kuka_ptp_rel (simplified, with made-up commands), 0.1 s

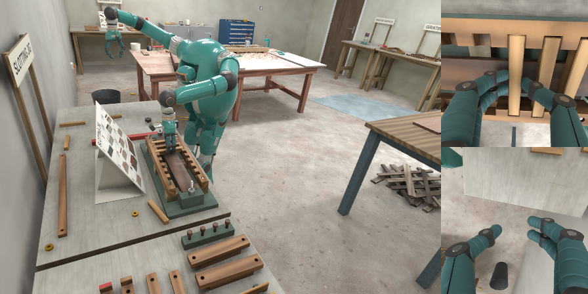R joints 102 93 -72 103 112 -102 41, 398 -372 323, 0 1 -100, 100 -9 0, 38, tips 0 -28 145, 12 27 147, -12 27 147. L joints 78 65 -74 64 -88 82 -95, 557 418 90, 1 3 -100, -35 -94 -3, 13, tips 0 16 144, 12 -14 146, -12 -14 146. Torso joints 483. Base. Camera 1143 1280 721, -63 -59 -51, -71 70 8

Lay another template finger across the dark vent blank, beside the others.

R: PTP_REL {A1 -0.25, A2 -0.34, A3 -0.02, A4 0.05, A5 -0.17, A6 0.34, A7 -0.51}
R: GRIP(36.9)
R: SET_thumb({thumb_x 0.0, thumb_y 1.4, thumb_z 0.0})
R: SET_index({index_x 0.0, index_y -1.7, index_z 0.0})
R: SET_middle({middle_x 0.0, middle_y -2.5, middle_z 0.1})
L: PTP_REL {A1 -0.02, A2 -0.05, A3 -0.01, A4 -0.04, A5 -0.02, A6 -0.04, A7 0.01}
L: GRIP(0.0)
L: SET_thumb({thumb_x 0.0, thumb_y 2.1, thumb_z 1.4})
L: SET_middle({middle_x 0.0, middle_y -1.4, middle_z 0.4})
